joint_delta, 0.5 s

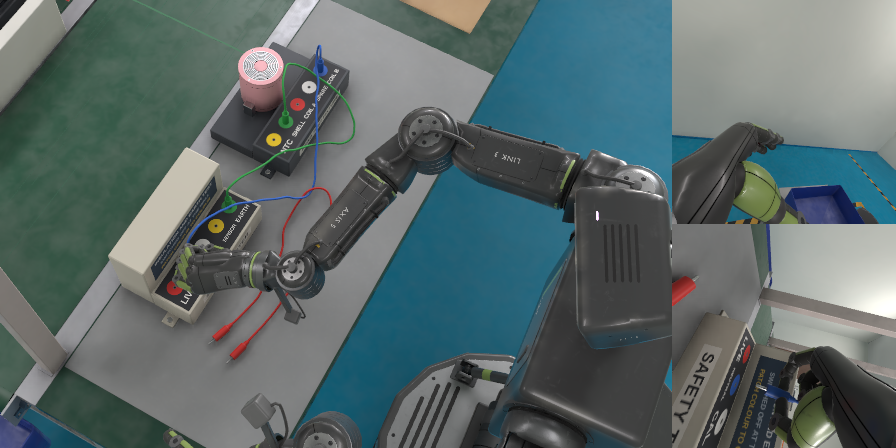R joints 82 4 -104 76 6 -60 30, 655 60 123, 80 -41 -44, 50 86 9, 0, tips 20 36 106, 23 57 108, 6 45 63, -10 43 56, -22 42 51. L joints -8 108 42 122 55 -95 141, 453 445 464, 86 5 -52, 1 -100 -8, 96, tips 15 12 123, 21 -106 124, 4 -106 125, -13 -107 122, -28 -104 102. Torso joints 350. Base. Camera 216 529 1546, 15 -40 -90, -90 -42 3

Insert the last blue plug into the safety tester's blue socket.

R492494471453461541493499t502513492i498488493m500500500r500500500l501500500 L501500500499501500499500 B500500500
